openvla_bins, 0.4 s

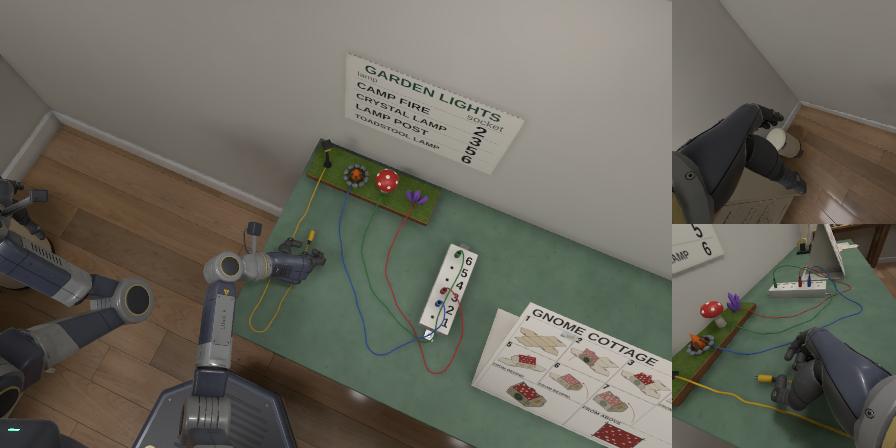R -66 54 1306, 31 -37 88, 90 41 -15, 14, tips 17 27 106, 17 67 108, 6 43 74, -10 41 65, -21 39 59. L -618 -27 1094, 2 27 96, 54 81 -24, 96, tips 15 12 123, 21 -106 124, 4 -106 125, -13 -107 122, -28 -104 102. Base. Camera 1287, 0 -33 -94

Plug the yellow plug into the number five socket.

130 121 142 103 115 119 30 128 130 128 128 127 128 128 128 128 128 128 128 128 128 128 128 128 128 128 128 128 255 128 128 128 128 128 128 128 128 128 128 128 128 128 128 128 128 128 128
